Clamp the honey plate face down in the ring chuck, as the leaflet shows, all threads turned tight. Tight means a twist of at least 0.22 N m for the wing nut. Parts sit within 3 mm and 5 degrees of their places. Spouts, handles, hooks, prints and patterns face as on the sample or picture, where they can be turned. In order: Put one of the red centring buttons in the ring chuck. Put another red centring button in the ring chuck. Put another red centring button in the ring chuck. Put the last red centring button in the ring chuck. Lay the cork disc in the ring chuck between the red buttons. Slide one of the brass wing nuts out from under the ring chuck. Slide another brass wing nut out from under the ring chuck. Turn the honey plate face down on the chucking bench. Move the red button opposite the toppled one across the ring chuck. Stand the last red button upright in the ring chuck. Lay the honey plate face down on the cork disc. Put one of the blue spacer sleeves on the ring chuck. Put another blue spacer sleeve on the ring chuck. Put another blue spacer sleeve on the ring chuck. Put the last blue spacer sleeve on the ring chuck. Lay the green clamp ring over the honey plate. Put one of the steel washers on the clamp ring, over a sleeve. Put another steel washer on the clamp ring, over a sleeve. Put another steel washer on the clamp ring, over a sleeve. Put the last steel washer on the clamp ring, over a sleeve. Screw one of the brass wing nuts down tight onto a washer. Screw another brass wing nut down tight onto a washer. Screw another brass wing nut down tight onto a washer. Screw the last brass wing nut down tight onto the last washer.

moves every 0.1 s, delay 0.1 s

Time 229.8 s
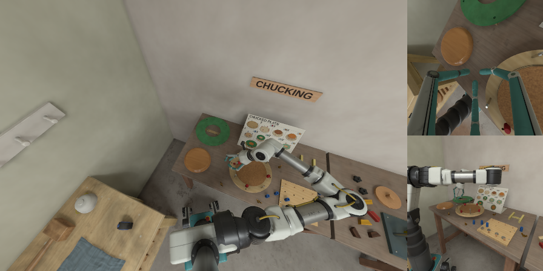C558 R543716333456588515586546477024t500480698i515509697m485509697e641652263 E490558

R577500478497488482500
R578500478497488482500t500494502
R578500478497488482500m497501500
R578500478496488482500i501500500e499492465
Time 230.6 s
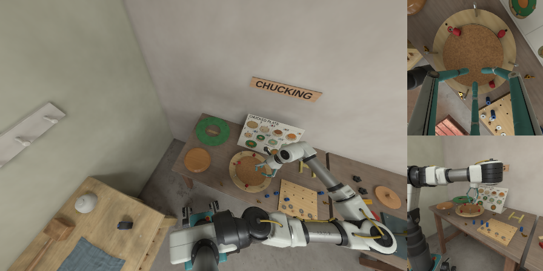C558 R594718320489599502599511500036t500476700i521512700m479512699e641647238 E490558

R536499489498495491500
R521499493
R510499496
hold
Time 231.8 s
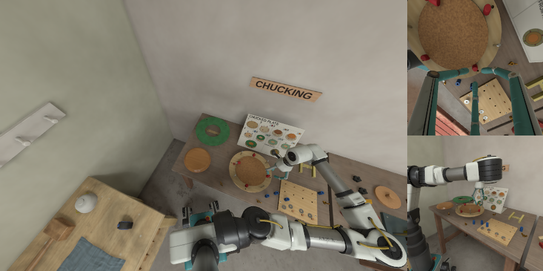C558 R609718316500600499600500507036t500476700i521512700m479512699e641644233 E490558

R500522498
R500526498e500504496
R500527498e500503499
R499525499
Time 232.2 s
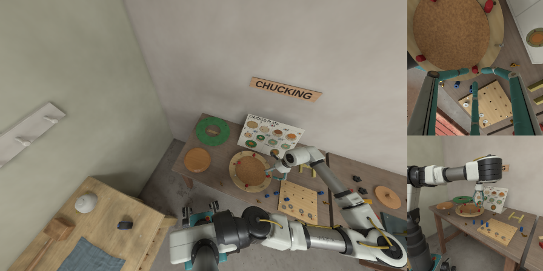C558 R610724316500600500600500508036t500476700i521512700m479512699e640644232 E490558

R499522500
R499519499
R499513499
hold
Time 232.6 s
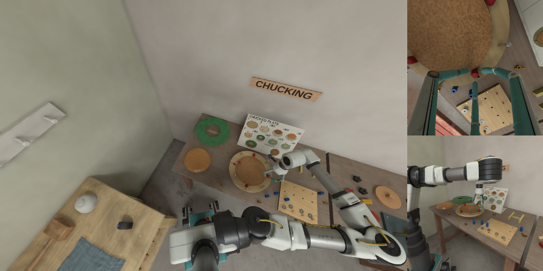C558 R610732315500600500600500508036t500476700i521512700m479512699e641645233 E490558

hold
Rt500503500i497498500m502499500
Rt500509500i492496500m507496500
Rt500502500i498499500m501499500
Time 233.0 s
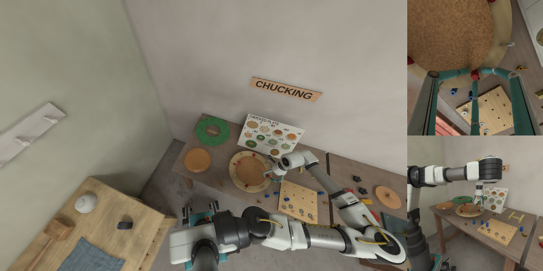C558 R610734315500600500600500508035t500476700i521512700m479512699e641645233 E490558

Rt500506498i492496497m507496498
Rt500511496i486492494m514492495
Rt500517495i480488493m520488493
Rt500511497i486492496m513492496
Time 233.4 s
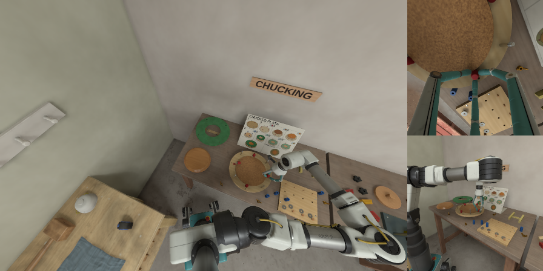C558 R610734315500600500600500508017t500484698i512507698m487507698e641645233 E490558

Rm513493496
Rt500510497i486492495m513493495
Rt500511497m514492495
Ri486491494
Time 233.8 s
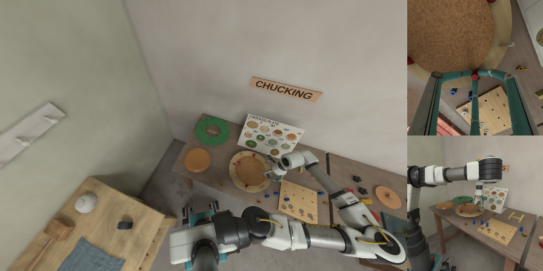C558 R610734315500600500600500508015t500485698i511507698m488507698e641645233 E490558

Ri485491494
Rm515491494
Rt500512496i484491493
hold
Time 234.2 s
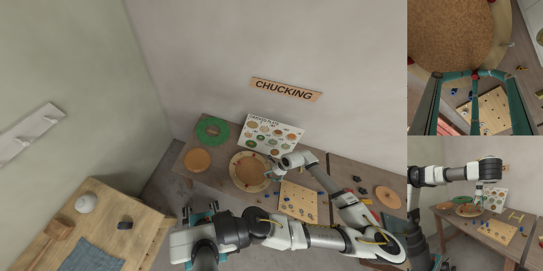C558 R610734315500600500600500508015t500485698i512507698m488507698e641645233 E490558

R499497499
R499489499
R497480500
R488474503
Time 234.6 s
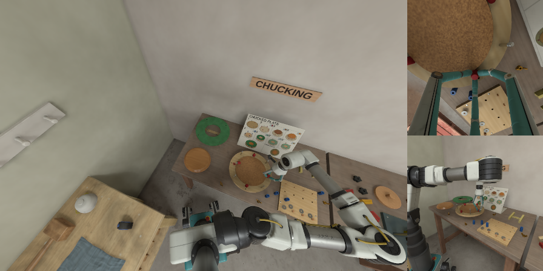C558 R610732315500600500600500508015t500485698i511507698m488507698e641645233 E490558

R475473508
R456478516
R440485523
R429490527
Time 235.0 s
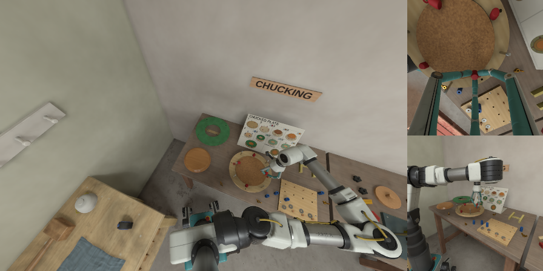C558 R602725319500600500600500508015t500485698i511507698m488507698e641645237 E490558

R424492528
R422493528
R423493528
R429494525
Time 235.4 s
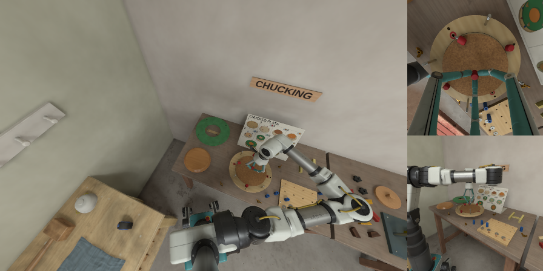C558 R579723328501600500600499508015t500485698i511507698m488507698e641651261 E490558

R437494522e477515568
R451495517
R464495512
R478497507
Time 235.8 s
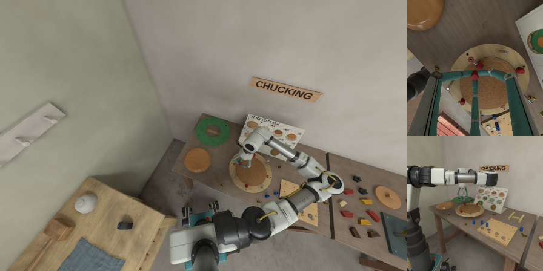C558 R560721335501600500600499508015t500485698i511507698m488507698e634657285 E490558

hold
hold
hold
hold
hold
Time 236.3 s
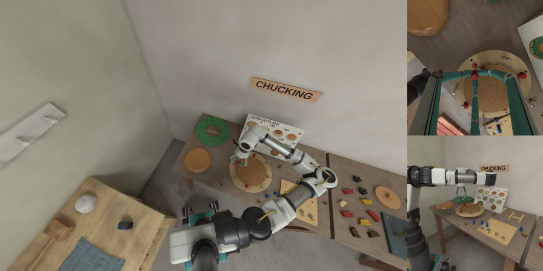C558 R556721336500600500600500508015t500485698i511507698m488507698e631658291 E490558

hold
R499499498
hold
Rm516491493
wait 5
R498506500499500499500
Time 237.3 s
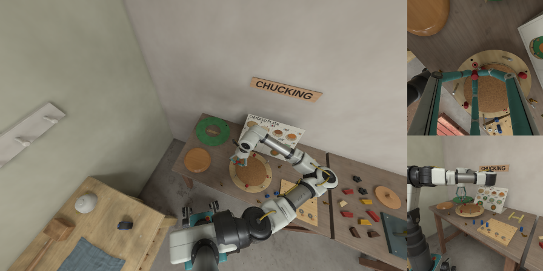C558 R556721336500600500600500508015t500485698i511507698m488507698e631658291 E490558

R497513502498500498500
R496521504497500497500
R495523505497500497500
R496521503
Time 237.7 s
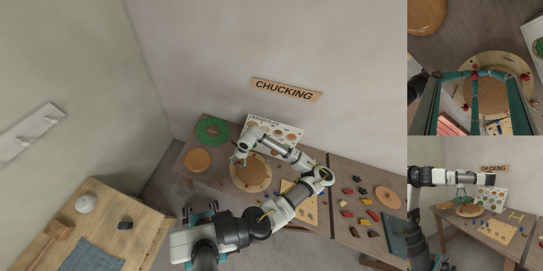C558 R556726337502600498600498508015t500485698i511507698m488507698e630659293 E490558

R497517502
R498510500
R499505499
hold
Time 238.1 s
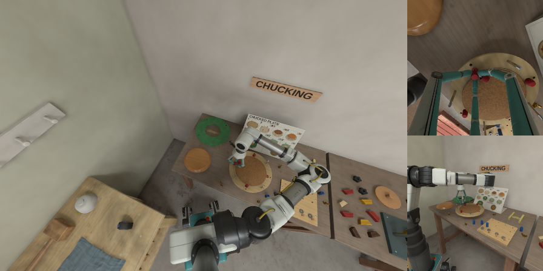C558 R555731338504600497600497508015t500485698i511507698m488507698e629662295 E490558

hold
hold
hold
R499500499500500499500
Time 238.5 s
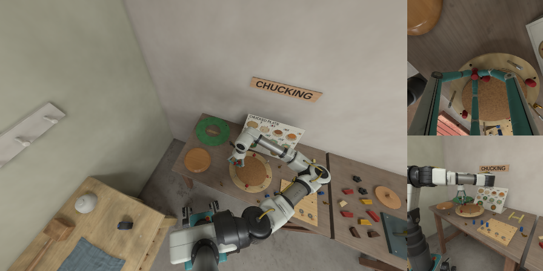C558 R555731338504600497600497508015t500485698i511507698m488507698e629662295 E490558

R499502499
R498504499
R499506499
R499499499t500510497i487492495m514493495
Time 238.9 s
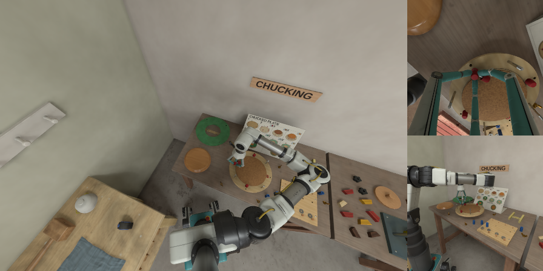C558 R555732338504600497600496508015t500485698i511507698m488507698e629662296 E490558

Rt500504499i494496498m506497498
Rt500499500i500500501m500500501
Rt500499500i501501500m499500500
Rt500498500i501501500m498501500
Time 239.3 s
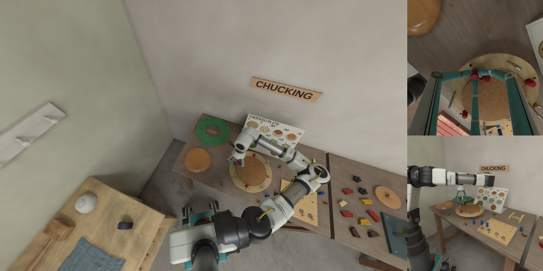C558 R555732338504600497600496508017t500484698i512507699m487507698e628662296 E490558

Rt500498500i502501500m498501500
Rt500496500i503502500m497502500
Rt500501501i499499501m501500501
R499501499
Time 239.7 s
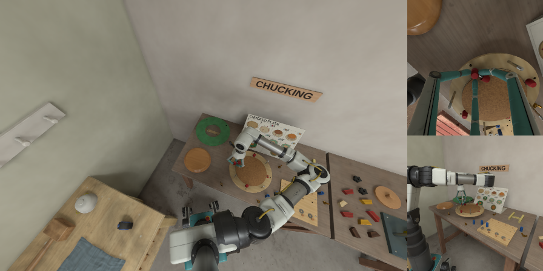C558 R555732338504600497600496508024t500481698i515509699m484509698e628662296 E490558

R500504499m502499501
R500506499t500498500i501501500m503498501
R500506499t500503499i496497498m503498499
Rt500508498i491494497m508495497
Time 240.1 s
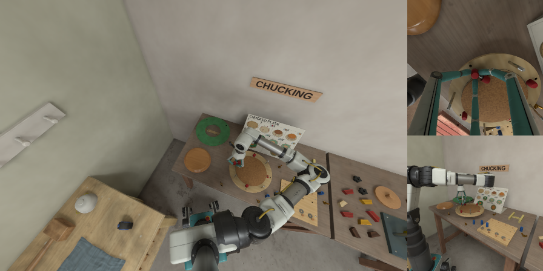C558 R555733338504600497600496508021t500481699i514508700m487508700e629662295 E490558

hold
Rt500508498i491495497
Rt500509497i489493496m507496497
Rt500510496i487492495m509495496
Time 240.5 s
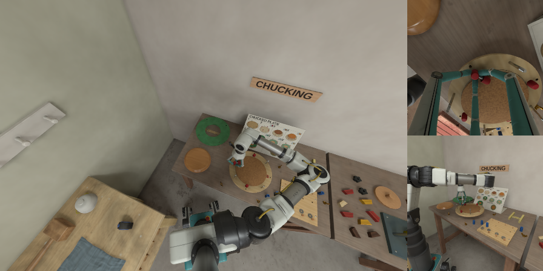C558 R555734338504600497600496508016t500484699i512508699m490506698e629663295 E490558

Rt500512496i486490494m511494495
Rt500513496i483488493m514492495
R499500499t500509498i488491495m508495497
R499501499t500505499i494495498m504497499
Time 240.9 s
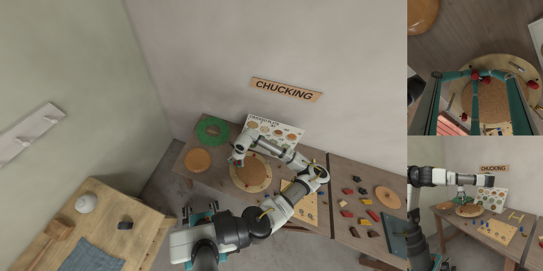C558 R555734338504600497600496508015t500484698i512508699m490506698e629663295 E490558

Rt500500499i500501500m500501500
Rt500499500i501501500m499501500
Rt500499500i501501500m498501500
Rt500498500i502501500m498501500
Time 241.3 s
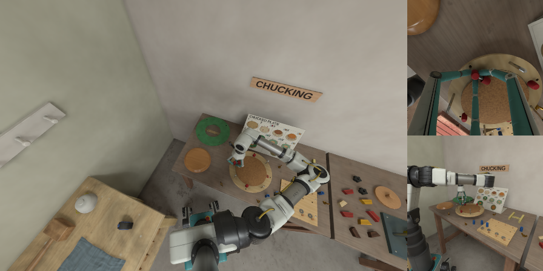C558 R555734338504600497600496508018t500483699i513509699m489507698e629663296 E490558

Rt500498500i502501500m497501500
Rt500496500i503501500m496502500
Rt500498500i502501500m496503500
Rt500500499m496503500
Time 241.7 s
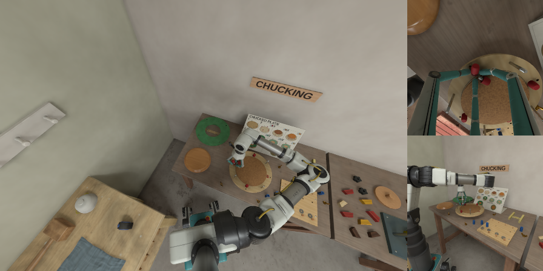C558 R555734338504600497600496508024t500479699i516510699m487508698e629663295 E490558

Rt500501500m499501500
Rt500501500
Rm501499500
Ri501501500m499500500
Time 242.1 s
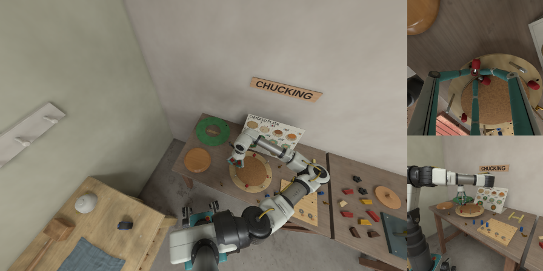C558 R555734338504600497600496508026t500480698i517511699m484509698e628663295 E490558

Rt500499501i502501500m497501501
Rt500498501i503501500m496502501
Ri502500500
Rm497502501
R499494499
R499485499m497501502
R501475497m498501501
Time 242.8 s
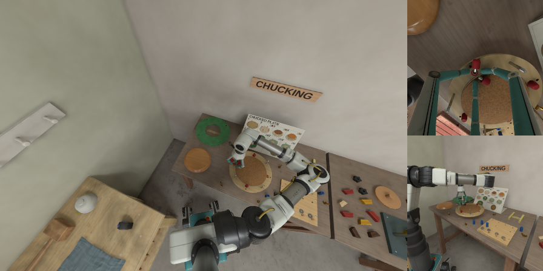C558 R555734338504600497600496508032t500478699i519511699m481511699e628663295 E490558

R504467493t500499500m500500501
R514468483m501500500
R528475469
R541483456
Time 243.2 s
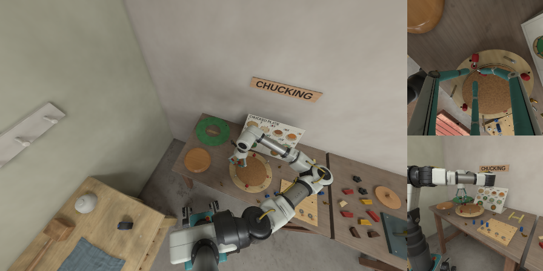C558 R558725335504600497600496508033t500477699i519511699m480512700e630660294 E490558

R550488447
R553489443500500500500
R554490442
R554491441e513474391
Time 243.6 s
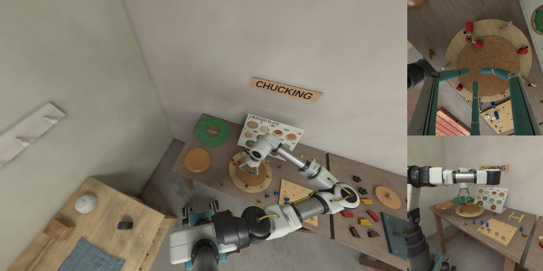C558 R573721320504600497600496508033t500477699i519511699m480512700e639654272 E490558

R554492442
R549501446
R542516453
R531529466
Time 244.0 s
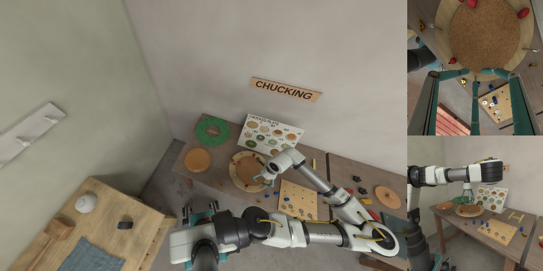C558 R590720303504600498600496508033t500477699i519511699m480512700e641646239 E490558

R518536480e493494464
R508535491
R502531497
R500522499
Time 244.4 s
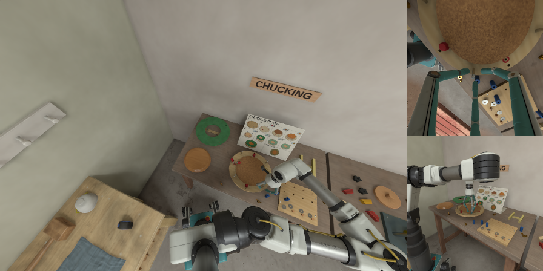C558 R596731296504600497600496508033t500477699i519511699m480512700e639643224 E490558

hold
R498505500
hold
hold
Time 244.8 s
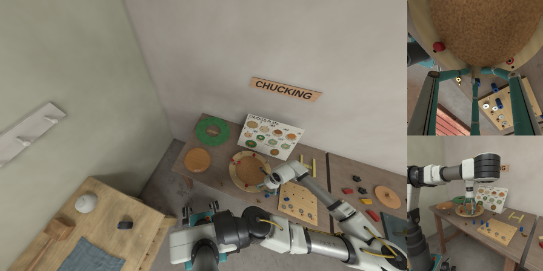C558 R596735296504600497600496508032t500478699i519511699m480512700e639643225 E490558

R499500500
hold
Rt500498501
R498500502i501500500
R497500503
R497500504
R497500504t500497501
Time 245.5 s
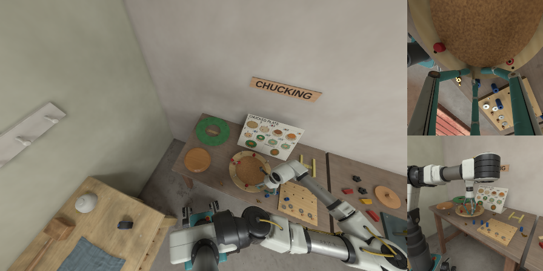C558 R596735297504600497600496508032t500479699i520512699m480512700e639643226 E490558

R497500504
R497500503
Rt500496501
hold
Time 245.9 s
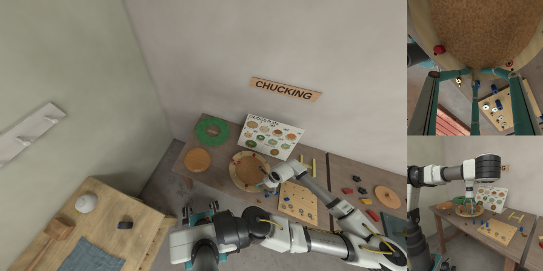C558 R595735298504600497600496508032t500478699i520512699m480512700e640643227 E490558

R498500501t500496502
Rt500496502
Rt500495502
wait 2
R498500501500500500500
R498500502499500501500t500494501
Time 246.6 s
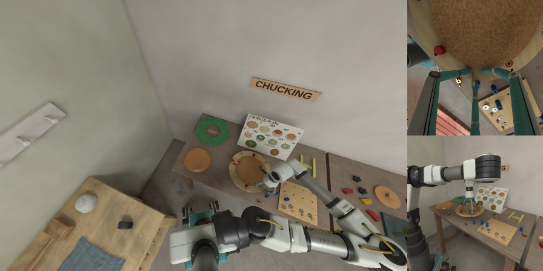C558 R595735298504600497600496508032t500478700i520511699m480512700e640643228 E490558

R498500503499500502500
R498499503498500503500
R498499502498500503500
hold
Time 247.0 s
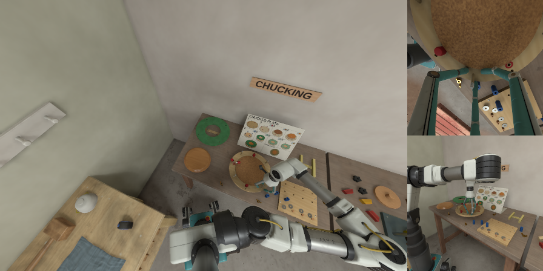C558 R595735299502600495600499508035t500474700i519512699m480512700e640644228 E490558

hold
Rt500503499i502499501
Rt500504499
Rt500504499i503499502
Ri503498502
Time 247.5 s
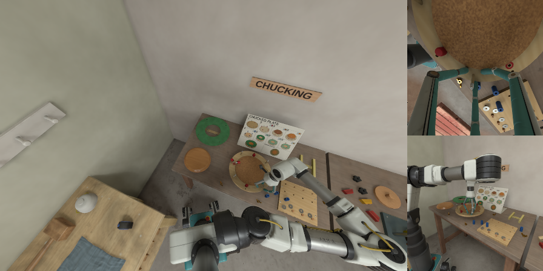C558 R595735299500600495600500508034t500475700i518512699m480512700e640644229 E490558

R498499500
R497499501i504498501
hold
Ri504499500
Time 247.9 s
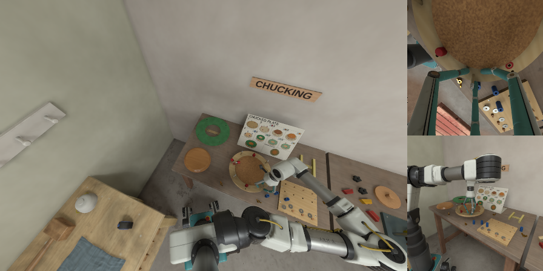C558 R595735299500600495600500508033t500477700i519511700m480512700e640644229 E490558

hold
hold
hold
Ri502500500
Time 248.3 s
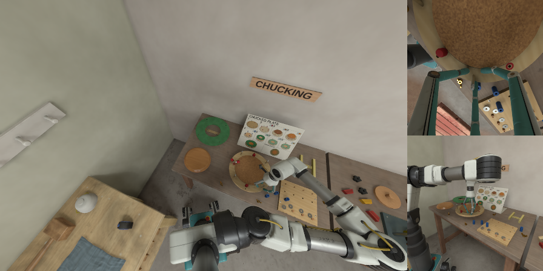C558 R594735299500600494600500508034t500477700i521511700m480512700e640644229 E490558

hold
R498500501i502501500
Ri501501500
hold
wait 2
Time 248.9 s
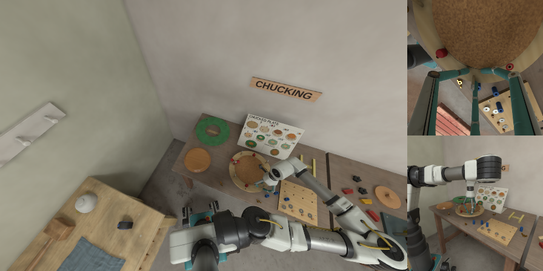C558 R594735299500600494600500508033t500477700i520511699m480512700e640644230 E490558

R500492499
R500484498t500499500i503501501m499500500
R500471498i501501501e498501489
R499461498500501500500i499500500e498502490
R496457502500508499500
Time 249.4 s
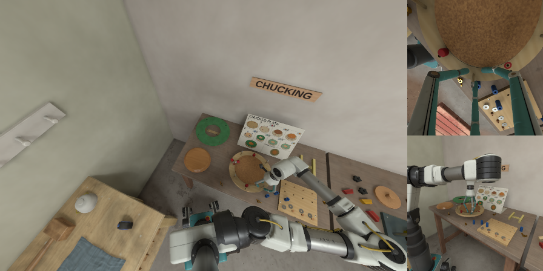C558 R594731299500600494600500508036t500476700i522512700m480512700e640644228 E490558

R493460507500516499500
R490471513499527499500
R487482517499535499500
R486492519499541498500
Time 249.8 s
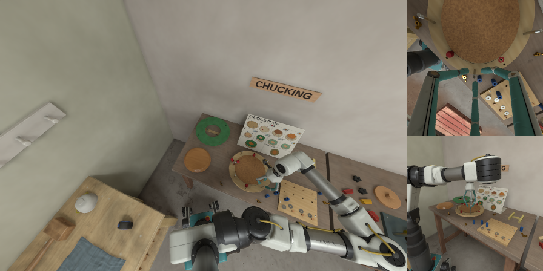C558 R593719301500600495600499494035t500476700i521512700m479512700e640644230 E490558

R485497519499543498500e504505530
R485499520499543498500e503507531
R485499520500543498500e502508529
R485500520500543498500
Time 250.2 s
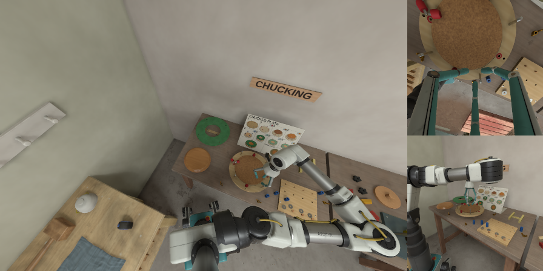C558 R589718307499600493587497452035t500476700i521512700m479512700e642646240 E490558

R485500519500544497500
R485500519500544498500
R486500519499544498500
R486500519499544498500
